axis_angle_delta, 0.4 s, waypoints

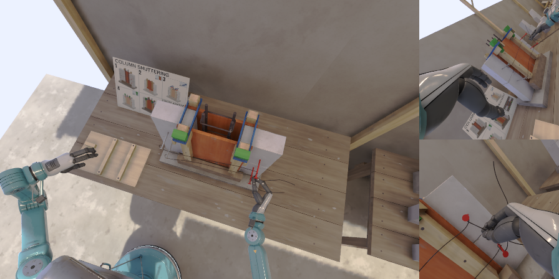R 692 -410 259, 74 67 -4, 67 -74 3, 0, tips 15 46 123, 23 52 126, 5 45 124. L 556 236 363, 50 -28 -82, -57 61 -56, 66, tips 15 -6 125, 21 -87 126, 4 -87 126. Base. Camera 459 -261 1203, 35 8 -93, 29 -96 2

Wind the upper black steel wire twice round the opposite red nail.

right position: 1.2 -2.3 0.3; rotation: -0.96 -0.26 0.04 19.2; thumb: 0.2 1.1 -0.5; index: -0.2 -1.0 -0.5; middle: -0.1 -0.1 0.0
left position: 0.0 0.0 0.0; gripper: 6.6; thumb: 0.0 0.1 0.0; index: 0.0 0.0 0.0; middle: 0.0 0.0 0.0
base: 0.0 0.0 0.0
